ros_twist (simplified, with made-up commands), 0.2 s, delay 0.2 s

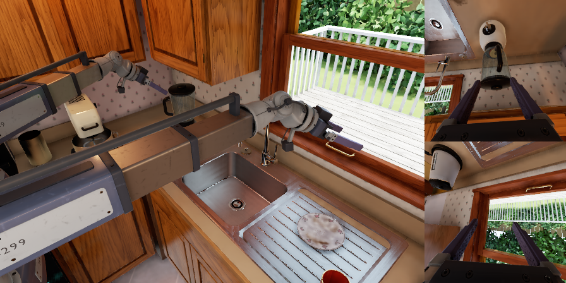R 880 -263 1170, 77 -39 -50, 45 89 0, 80. L 711 497 1124, 72 1 -69, -2 100 0, 67. Camera 240 -551 1582, 48 68 -55, 80 -60 -5

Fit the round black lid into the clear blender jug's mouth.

right_twist: {linear: {x: 0.000, y: 0.000, z: 0.000}, angular: {x: 0.00, y: 0.00, z: 0.00}}
right_gripper: {position: 0.080}
left_twist: {linear: {x: -0.026, y: -0.001, z: 0.001}, angular: {x: 0.00, y: 0.00, z: 0.00}}
left_gripper: {position: 0.067}
